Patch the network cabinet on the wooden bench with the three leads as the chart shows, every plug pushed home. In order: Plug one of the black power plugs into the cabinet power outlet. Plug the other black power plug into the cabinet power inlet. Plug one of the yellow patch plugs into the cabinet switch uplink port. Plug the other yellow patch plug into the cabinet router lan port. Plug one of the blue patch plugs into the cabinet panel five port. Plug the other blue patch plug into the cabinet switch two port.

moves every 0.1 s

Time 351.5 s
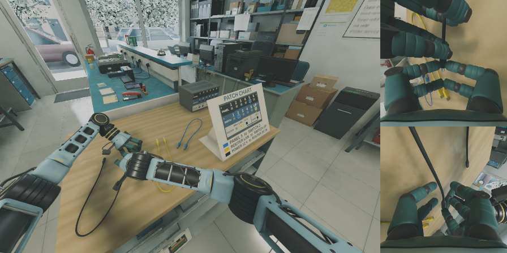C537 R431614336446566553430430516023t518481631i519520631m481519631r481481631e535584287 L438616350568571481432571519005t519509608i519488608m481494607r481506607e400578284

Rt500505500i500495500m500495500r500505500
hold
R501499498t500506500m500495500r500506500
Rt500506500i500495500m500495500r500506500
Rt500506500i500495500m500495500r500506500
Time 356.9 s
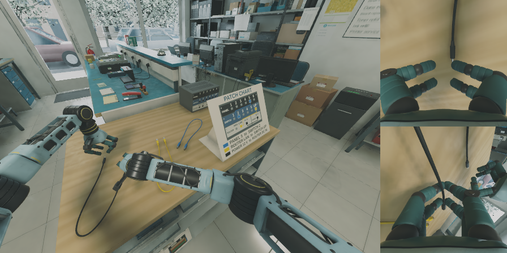C537 R432614336446566553430430516000t518497632i519507632m481509631r481491631e535584287 L395618357507600501403507476023t519519609i519480609m481481609r481520609e390569279

L485502500498493510500
L492501500
L497499499
hold
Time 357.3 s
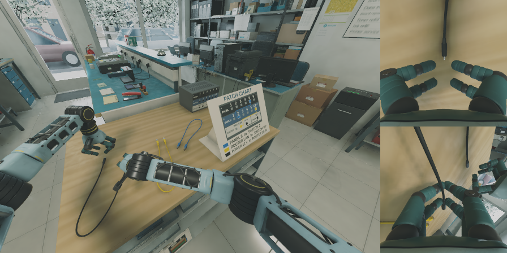C537 R431614336446566553430430516000t518497632i519507632m481509631r481491631e535584287 L391619357501600500404501472023t519519609i519480609m481481609r481520609e391568280

hold
hold
L501504498
L501510498500499501500
L501517498
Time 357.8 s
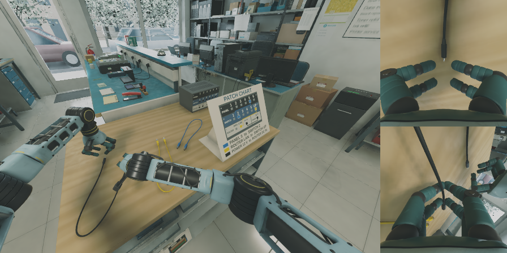C537 R431614336446566553430430516000t518497632i519507632m481509631r481491631e535584287 L391621357500600500404500471023t519519609i519480609m481481609r481520609e391569280

L501521498500499501500
L501521497
L501518498
L501513498
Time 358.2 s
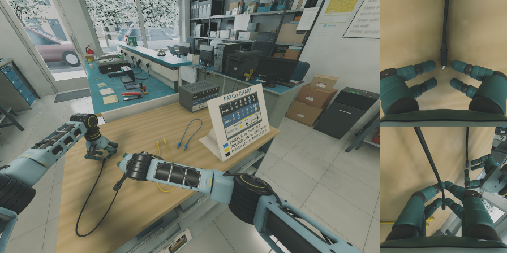C537 R431614336446566553430430516000t518497632i519507632m481509631r481491631e535584287 L391628357500600500404500471023t519519609i519480609m481481609r481520609e391571280

L501509499
L501505499
hold
Lm500499500
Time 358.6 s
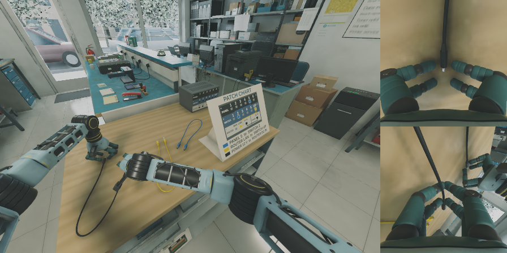C537 R431614336446566553430430516000t518497632i519507632m481509631r481491631e535584288 L391629357500600500404500471023t519519609i519480609m481481609r481520609e392572280

hold
hold
Lt500495500i500505500m500504500r500495500
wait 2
Lt500496501i500504501m500504501r500496501
